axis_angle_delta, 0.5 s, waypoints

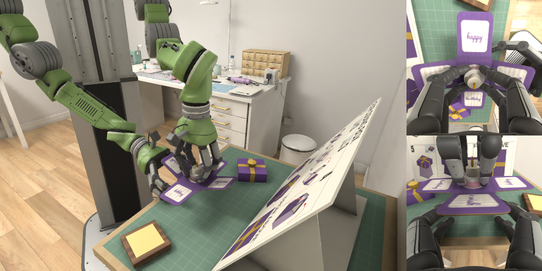R 452 159 831, 80 49 -34, 52 -85 0, 82, tips 18 -49 147, 18 49 147, -18 49 147, -18 -49 147. L 491 184 886, 0 0 -100, -85 -52 0, 15, tips 19 15 145, 18 -15 145, -18 -16 145, -18 15 145. Base. Camera 939 19 1225, -83 34 -45, 38 93 -1

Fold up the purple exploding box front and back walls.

right position: 1.1 0.7 -0.1; gripper: 8.2; thumb: 0.0 0.0 0.0; index: 0.0 0.1 0.0; middle: 0.0 0.0 0.0; ring: 0.0 0.0 0.0
left position: 0.0 0.0 -3.7; rotation: 0.40 -0.92 0.00 0.1; gripper: 0.0; thumb: -0.1 -0.5 -0.1; index: 0.1 0.9 -0.3; middle: 0.1 0.8 -0.3; ring: 0.1 -0.8 -0.3
base: 0.0 0.0 0.0
